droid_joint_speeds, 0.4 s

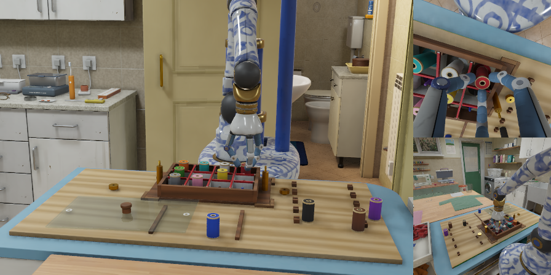R joints 3 -4 13 137 2 48 -70, 325 53 72, -1 1 -100, 20 98 1, 29, tips 0 -22 145, 20 11 146, -20 11 145. Torso joints 478. Base. Camera 1688 158 501, -96 -15 -25, -16 99 1

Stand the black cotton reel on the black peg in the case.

[-0.08, 0.17, 0.10, -0.52, -0.05, 0.36, 0.22, 0.71, 0.000, -0.014, 0.003, 0.009, 0.005, 0.000, -0.010, 0.005, 0.003, 0.000, 0.000, 0.000, 0.000]
